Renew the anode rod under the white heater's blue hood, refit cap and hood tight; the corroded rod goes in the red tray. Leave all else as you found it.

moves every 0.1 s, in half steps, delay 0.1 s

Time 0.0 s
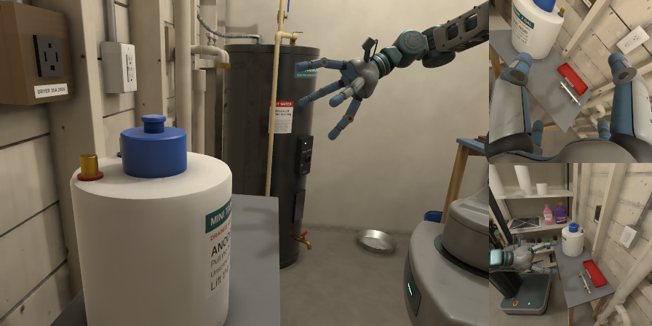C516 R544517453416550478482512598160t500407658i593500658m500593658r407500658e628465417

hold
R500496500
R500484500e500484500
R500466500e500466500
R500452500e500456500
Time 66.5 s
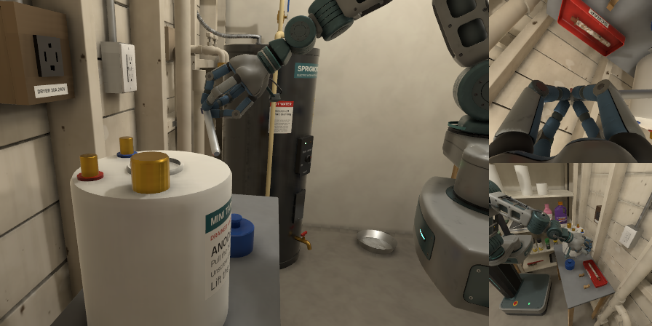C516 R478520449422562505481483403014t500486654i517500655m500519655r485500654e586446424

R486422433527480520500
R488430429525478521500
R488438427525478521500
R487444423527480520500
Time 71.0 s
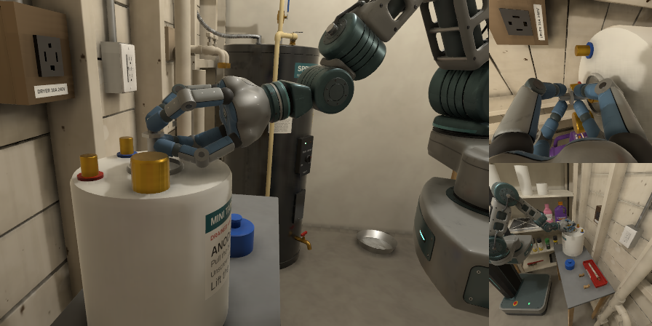C516 R469522367408527473538568438028t500476657i523500657m500523657r477500657e573449399

R496504499507500477500t500501500r501500500
R494504499507500477500t500503500
R493504497505500481500t500502499m500499499
R496502499504500485500i498500499
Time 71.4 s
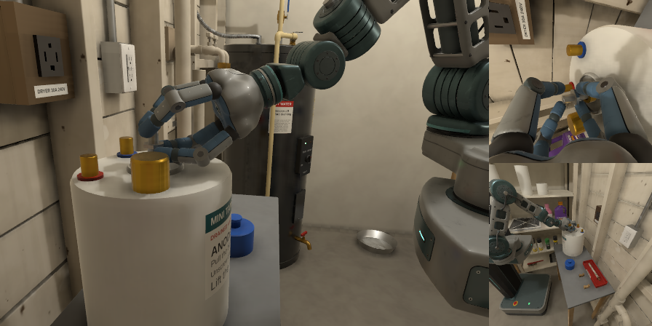C516 R467524367414543474550564441032t500475658i526500658m500525658r475500658e574446401

R498502498503500490500i497500499m500498499
hold
Ri497500499
Rm500498500
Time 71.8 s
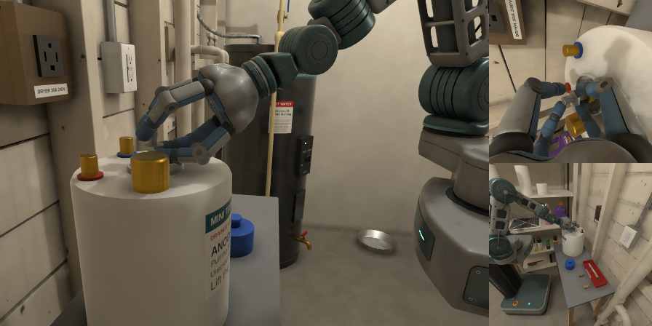C516 R467524367417550475554561442031t500476657i526500658m500525657r475500658e574446401

Ri497500499
Rt500488500i511500499m500511500r488500500
Rt500486500i515500499m500516499r486500500
Ri516500499r489500500
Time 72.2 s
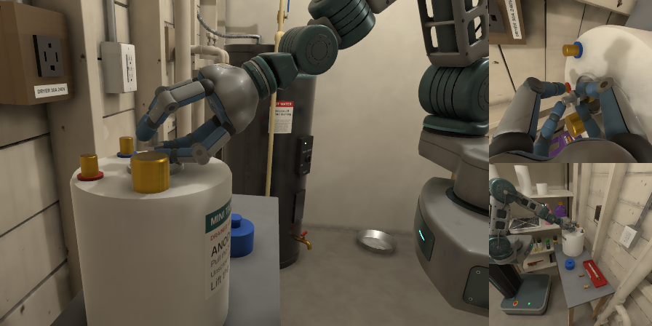C516 R467524367417550475554561442035t500473657i527500657m500527658r473500658e574446401

Ri509500500m500506500
Ri501500500m500501500
Rm500499500
R500496500501500496500m500499500
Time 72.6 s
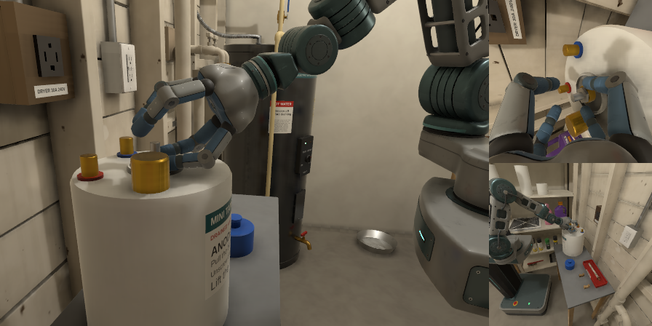C516 R467524367417550475554561442059t500462657i541500657m500540657r462500658e574446401

R500492502504498487500
R500486500509498479500
R500484502512496472500
R500480500512494468500
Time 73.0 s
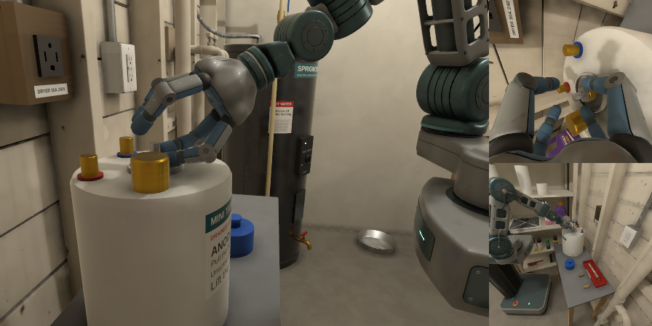C516 R467523367422558476560558445058t500462657i539500657m500539657r462500658e574445402

R500480500512494468500
R500480498514496468500
R499482496513496466500
R501484490513494466500
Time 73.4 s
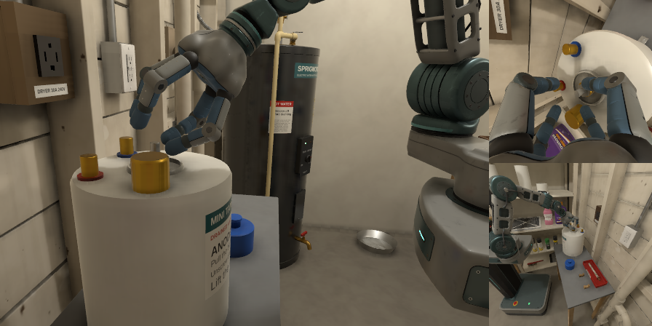C516 R468519367438576480574548452058t500462657i539500657m500539657r462500658e571443402

R500490484513494466500
R500494474513494466500
R499496466513496466500
R500500460513496466500
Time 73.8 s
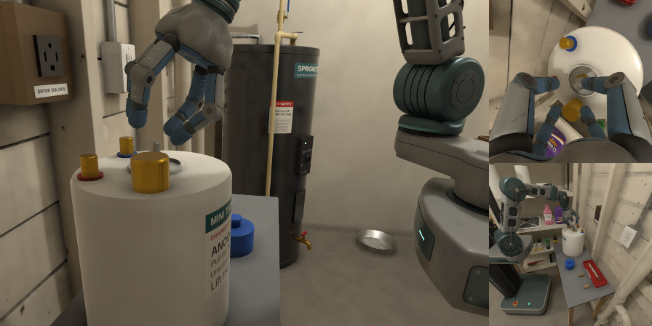C516 R468517364459590485586532460058t500462657i539500657m500539657r462500658e561445399

R500502456514496468500
R500502456514494468500
R500502456514494468500
R500504460512496470500e430532449
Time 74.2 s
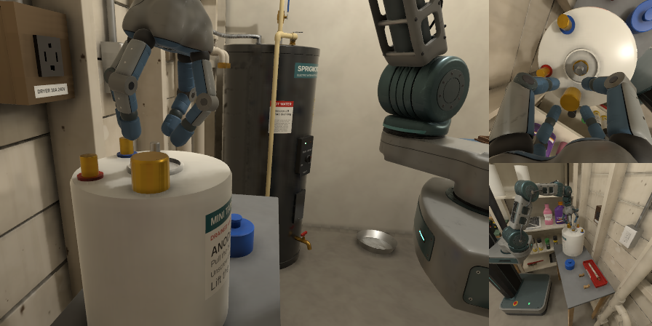C516 R469517355482598493593514465058t500462657i539500657m500539657r462500658e546449389

R501504467509496477500
R501502482506498485500
hold
hold
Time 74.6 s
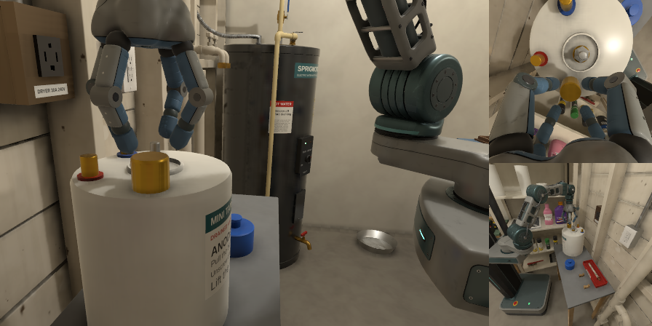C516 R470518349500600500595500468058t500462657i539500657m500539657r462500658e535454381

hold
hold
hold
R500518498
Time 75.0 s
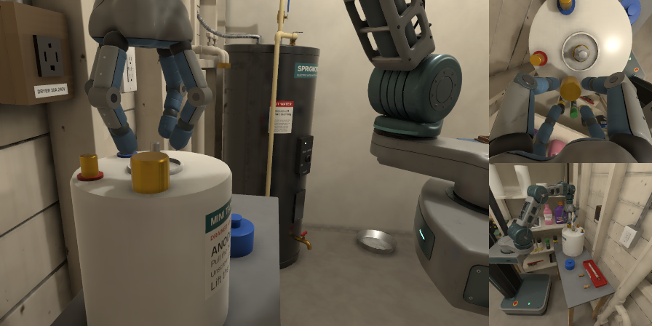C516 R470518349500600500595500468058t500462657i539500657m500539657r462500658e534454380

R502538498
R500546498
R500540500
R500524502
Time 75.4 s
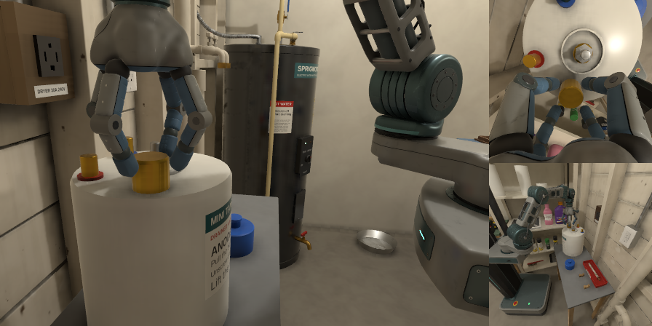C516 R470525348500600501595500468058t500462657i539500657m500539657r462500658e534455380

hold
hold
hold
Rt500504500i496500500m500496500r506500499
hold
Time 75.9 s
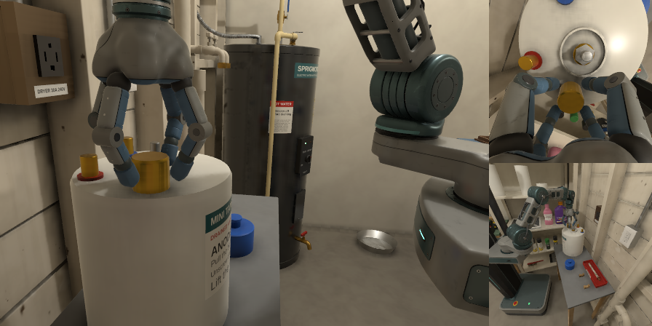C516 R470527348500600500595500468058t500462657i539500657m500539657r462500658e534456381

Rt500504500i496500501m500495500r506500500
Rt500504500i497500500m500496500r504500500
Rt500504500i496500500m500496500r504500500
Rt500504500i495500500m500496500r505500500
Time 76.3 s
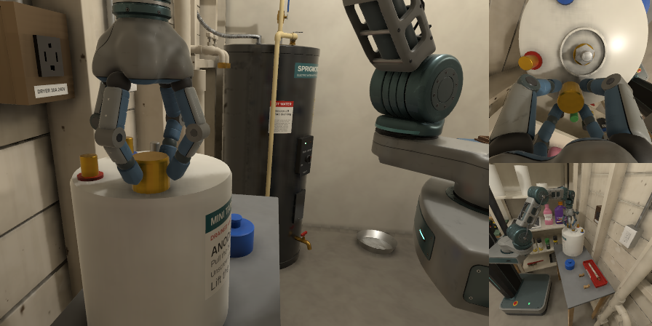C516 R470527348500600500595500468046t500468657i534500657m500533657r469500657e534456381

Rt500504500m500496500r500500501
Rt500504500i496500500m500501500r499500500
Rt500507497i488500495m500488495r514500494
Rt500524488i464500480m500463479r539500477
Rt500537475i448500458m500446457r554500455
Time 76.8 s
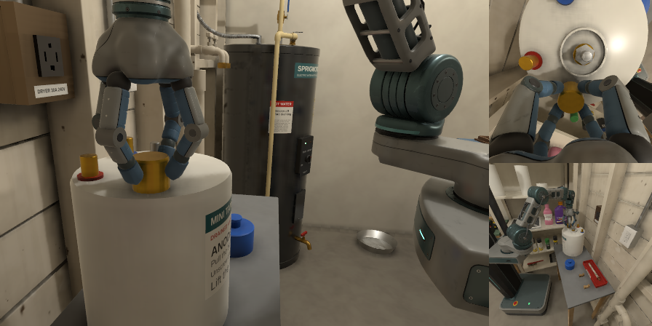C516 R470527348500600500595500468041t500471657i530500657m500531657r470500657e534456381

Rt500539471i445500450m500443449r557500448
R500486500500496500500t500538473i445500451m500444450r556500449
R500464500500490500500
R501446504500482500500
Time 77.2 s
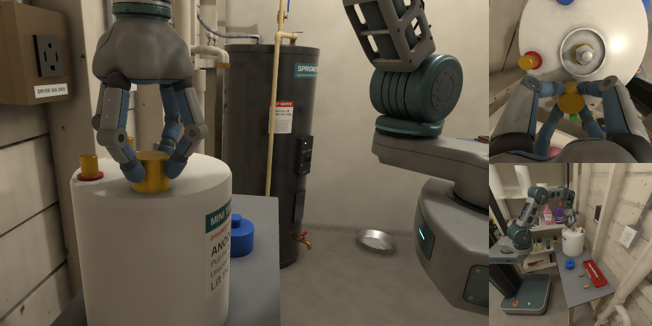C516 R470526348500600500595500469036t500474655i528500656m500529657r472500657e534455381

R499438510500478500500
R495450525500474500500
R490472544500470500500
R488490560500468500500e498510531
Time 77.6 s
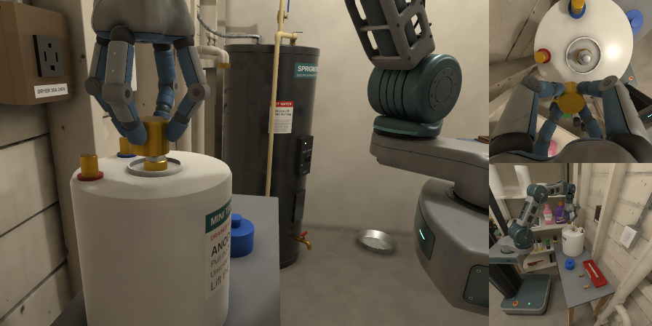C516 R469515351500600500599500484036t500474655i528500656m500529657r472500657e535453381

R489498566500468500500
R492502558500472500500
R492502542500480500500
R495502525500488500500
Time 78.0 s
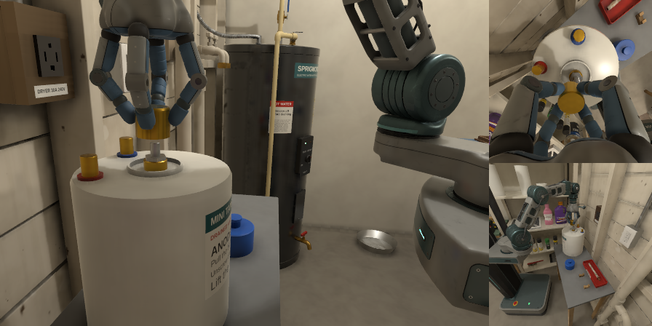C516 R467514363500600500600500507036t500474655i528500656m500529657r472500657e535454387

R500500512500494500500
R500498502e492538513
hold
R501500504
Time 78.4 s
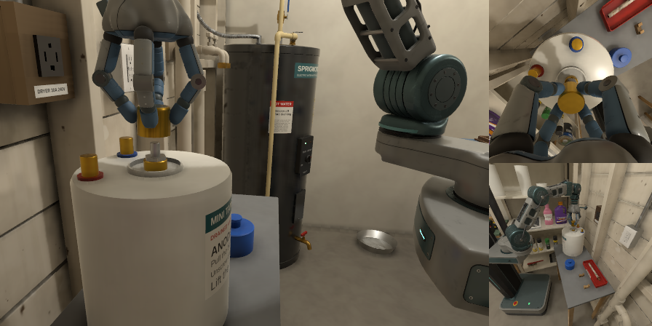C516 R466514366500600500599500513036t500474655i528500656m500529657r472500657e534457390

hold
R502502498
R502518500
R500532500
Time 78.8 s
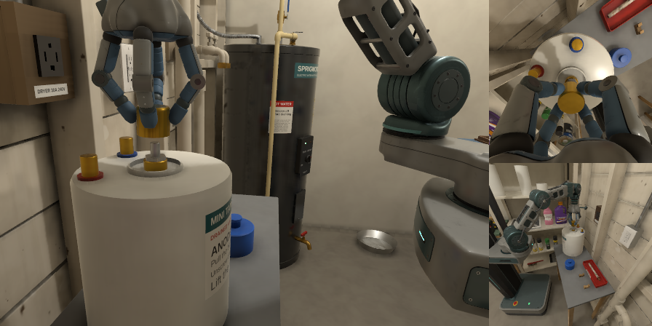C516 R466515366500600500599500512036t500474655i528500656m500529657r472500657e534459391

R500538500e495540509
R500534500e493538509
R502526500e497526507
R502516498e497512505
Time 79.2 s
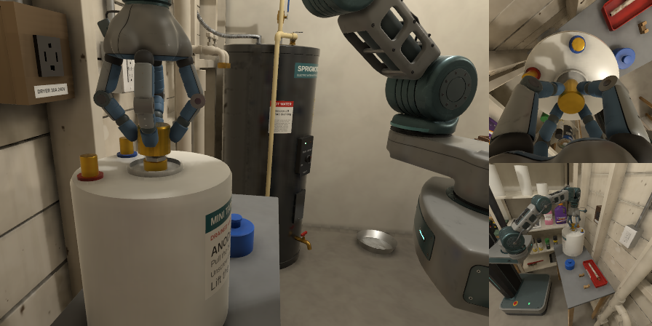C516 R466522367500600500599500512036t500474655i528500656m500529657r472500657e532467392

R500510500
R500512502498508500500t500537475i446501451m499444449r556501449
R500512500498546500500
R501506496500586500500t500538473m500445451
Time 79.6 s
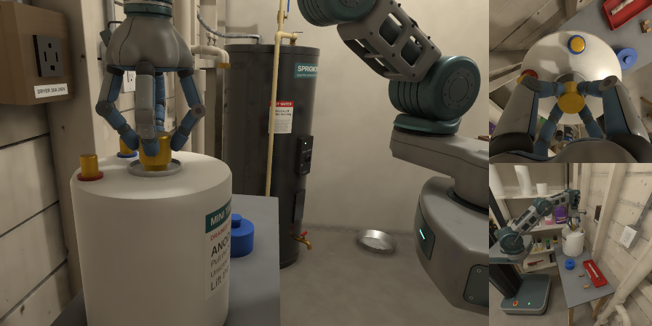C516 R466525367500600500599500510036t500474655i528500656m500529656r473500656e532469393

R501506496502608498500
R501506496500614500500e502514498
R501506496500614500500
R501506496500614500500e500518498
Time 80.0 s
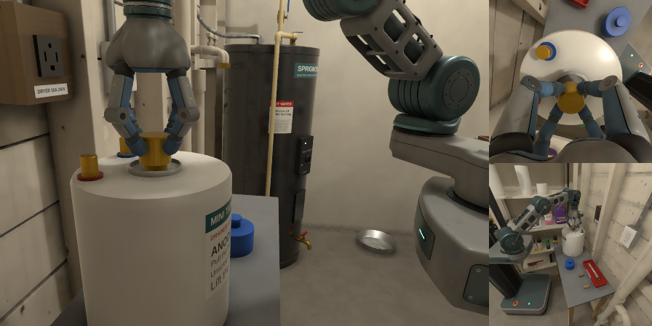C516 R466525367500600500582500443036t500473655i528500656m500529656r473500656e533467392

R501506494502614498500
R501506494502614498500
R499506494502614498500
R499506494500614500500
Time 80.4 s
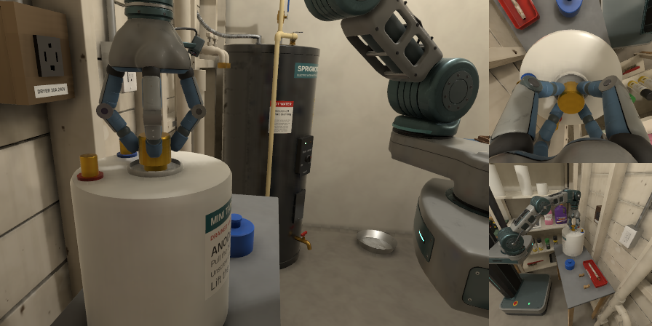C516 R466525367500600500514500401036t500473655i528500656m500529656r473500656e534467391

R499506494500614500500e504454497
R499506494502614498500
R499506494500614498500
R499506494500614500500
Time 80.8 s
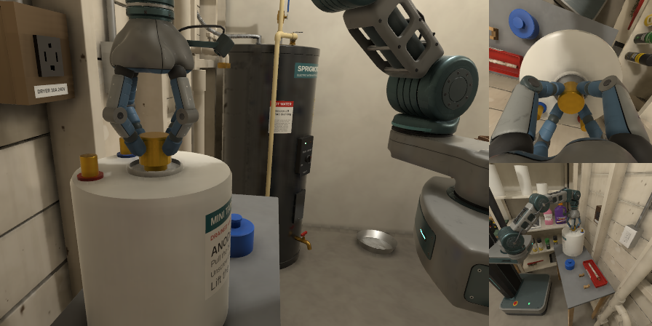C516 R467525367500600500437500422036t500473655i528500656m500529656r473500656e535463391

R497506494500614498500e493510497
R497506494500614498500
R497506494500614498500
R497506494500614498500
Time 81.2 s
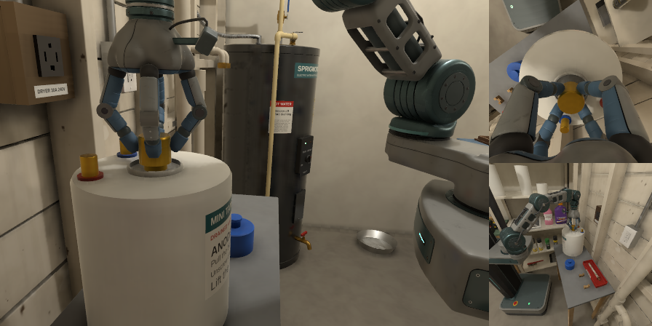C516 R467525367500600500400500493036t500473655i528500656m500529656r473500657e535464390

R497506494500614498500
R497506494500614500500
R497506496500614500500
R495506497498614500500
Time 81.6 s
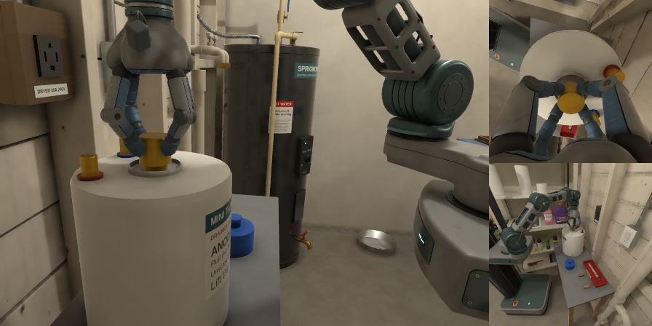C516 R467525367500600501427499569036t500474655i528500656m500529656r473500657e535463389

R497506496498614500500
R498506498498614500500
R498506498498614500500
R498506498500614500500
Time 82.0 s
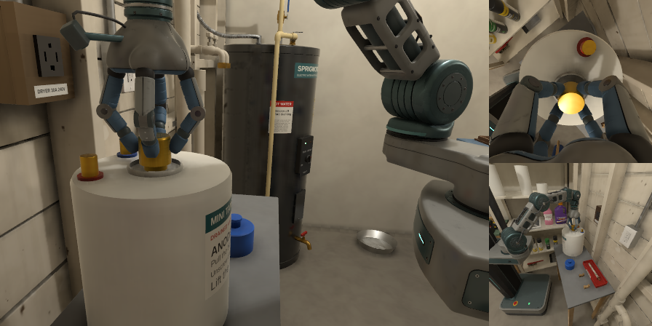C516 R467525367500600500501500600036t500474655i528500656m500529656r473500656e534463390

R500506498500616500500
R500506498500608502500
R500506498498568502500
R500506498498526500500
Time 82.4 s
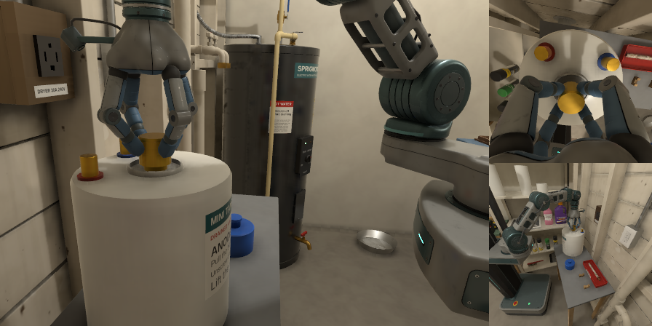C516 R466525367500600501573499568036t500474655i528500656m500529656r473500656e534461389

hold
hold
R502506498500500502500
hold
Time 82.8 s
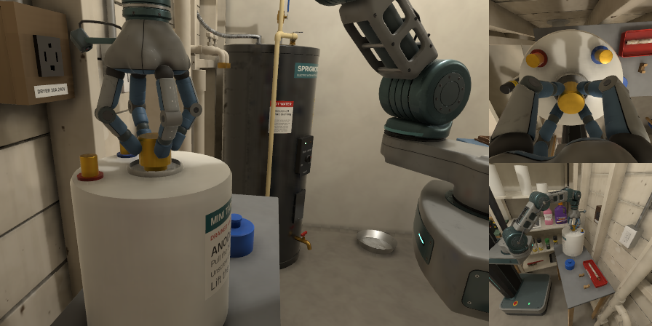C516 R466525367501600500581500559036t500474655i528500656m500529656r473500656e534461390

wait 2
Rt500521489i466500481m500466481r534500480
Rt500499500i501500500m500499500r501500500
Rt500498500i502500500m500502500r498500500
R500508498t500497500i504500500m500504500r496500500
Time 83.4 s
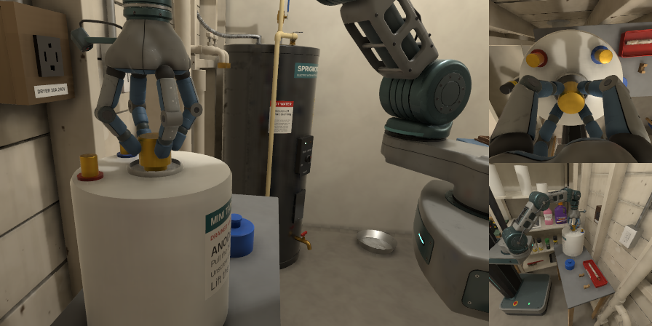C516 R466525367500600500581500559040t500472656i530500657m500531657r471500657e534461390

Rt500497500m500503500r496500500
hold
hold
hold
R500500500500476500500i501500500r498500500
